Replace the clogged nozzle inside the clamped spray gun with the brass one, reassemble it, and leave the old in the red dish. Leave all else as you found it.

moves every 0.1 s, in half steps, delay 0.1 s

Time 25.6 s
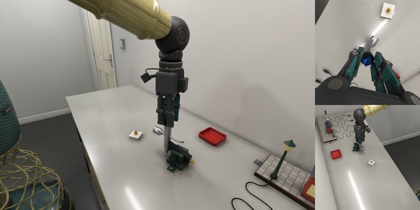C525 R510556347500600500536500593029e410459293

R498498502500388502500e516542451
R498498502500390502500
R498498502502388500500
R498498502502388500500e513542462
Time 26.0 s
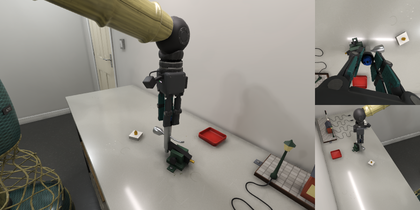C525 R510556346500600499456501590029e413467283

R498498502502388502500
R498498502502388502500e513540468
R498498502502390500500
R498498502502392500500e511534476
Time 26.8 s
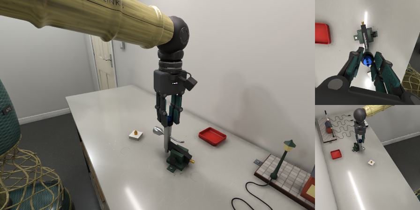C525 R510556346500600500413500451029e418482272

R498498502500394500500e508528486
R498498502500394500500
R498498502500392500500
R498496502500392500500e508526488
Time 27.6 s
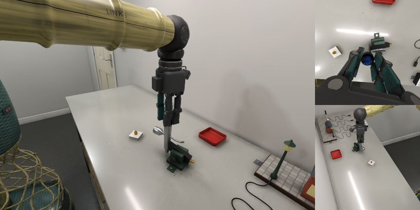C525 R510555346500600500549500413029e420492266

R498490502
R498494500
hold
hold
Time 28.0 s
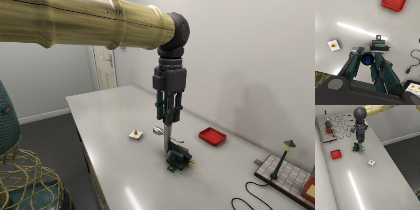C525 R510554346500600500559500419029e421493266

R500488500
R500476500
R500466502
R496464500500502500500
R485464481500512500500
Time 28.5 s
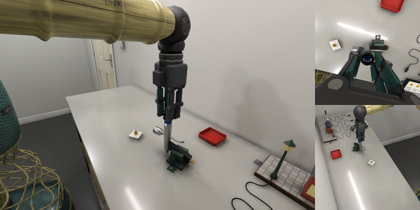C525 R510550346500600500559500419029e420492267

R471466461500524500500
R458480441500532502500e462504443
R448496428500536502500e454516426
R447510424500536502500e451522422
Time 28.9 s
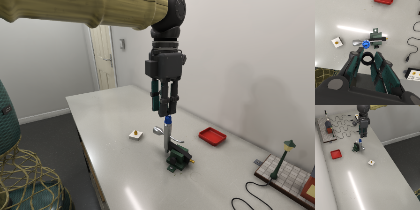C525 R505544339500600500546500411029e414490259

R448514428500536500500e452524428
R454526442498536502500
R464538455498536502500
R473556465500536502500
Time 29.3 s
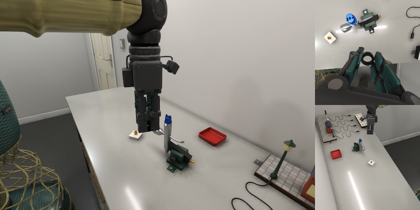C525 R494547324500600501521501402029e404495244

R481568475500536500500
R490580488500536500500e497530482
R496590496500536500500e504532488
R498594500500536500500e508528494
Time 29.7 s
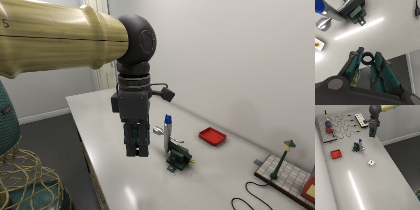C525 R490562318500600500494500400029e401501238

R498594500500536500500e508522498
R498582502500532500500e510522500
R498570502500526498500
R500546500500516498500
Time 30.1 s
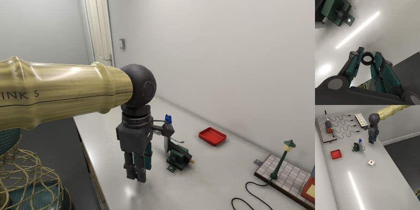C525 R490582318500600500468500405029e403507237

R500526500500506500516
R500508502
hold
hold
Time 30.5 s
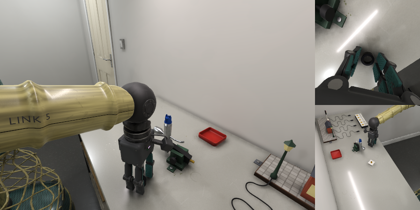C525 R490589318500600500461500408046e404508237

hold
hold
R498480502
R498460502500500498490
R498442508494500486500
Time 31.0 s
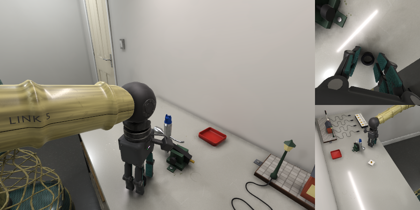C525 R490588318500600500461500408046e404508237

R497430516489500476500e482478493
R495422530487500468500
R495420540487500466500
R492420546485500465500
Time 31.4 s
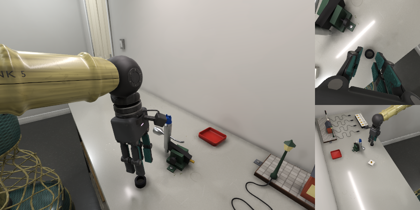C525 R489574321515599494461501408036e400503236

R492422548485500465500e497452522
R498424550485500463500e501452528
R504430550485500465500e505450534
R514440551485500465500e511448544
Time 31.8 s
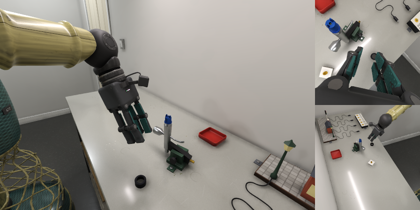C525 R489557331541590484461501408036e399492241

R526448553485500463500e518450553
R542464555485500463500e528454565
R556478554485500465500e536462573
R559492544487498470500e534476563
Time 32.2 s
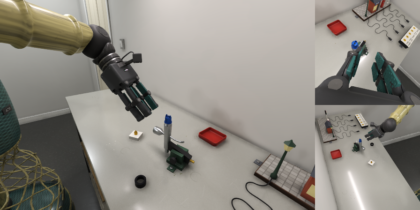C525 R494545342563574474461501408036e403482253

R551500530489498474500e530486549
R530504513495500484500
hold
R500500498500500498500
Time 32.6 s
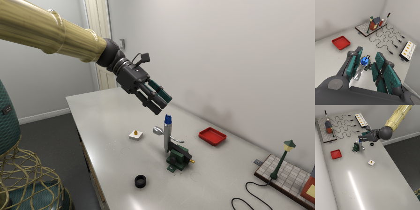C525 R505545349574559469462500408036e410478264

hold
R502502500
R510510496
R520520491500500500494
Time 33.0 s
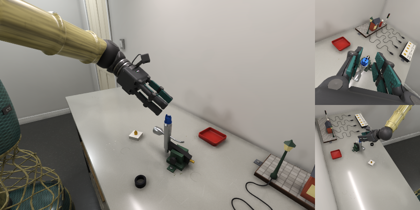C525 R505545349575559469462500408036e410478264

R526526489
R524526489
R516518495
R508510496
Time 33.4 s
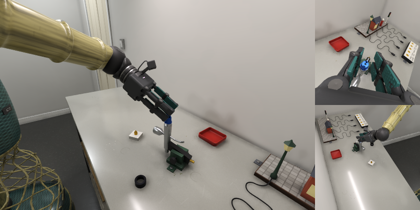C525 R510550346575559469462500408029e412480264

R502504500
hold
hold
hold
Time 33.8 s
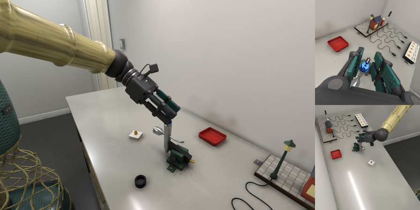C525 R511552346575559469462500408030e412481264

R500498500500500500494
hold
hold
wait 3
R498500502500500500494
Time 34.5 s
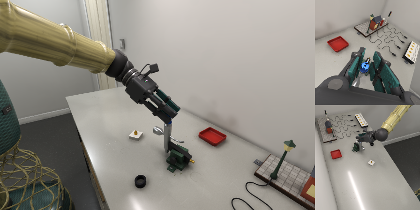C525 R511551346575559469462500408024e412481264

hold
hold
hold
R500498500500500500490
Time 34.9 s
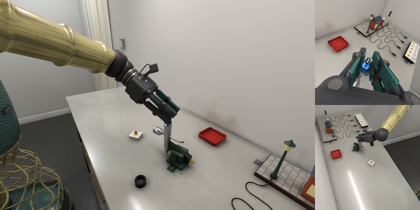C525 R511551346575559469462500408019e412481264

R500498500500500500490
R500500500500500500490
Re502508496
hold
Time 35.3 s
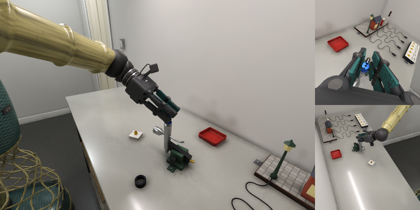C525 R511551346575559469462500408019e412481264

hold
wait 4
R500498502
hold
R500492502
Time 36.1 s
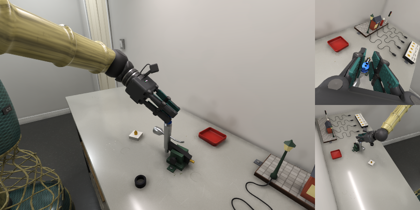C525 R511551346575559469462500408019e412482264

R498482502
R498472500
R496462502
R482452511e486482500
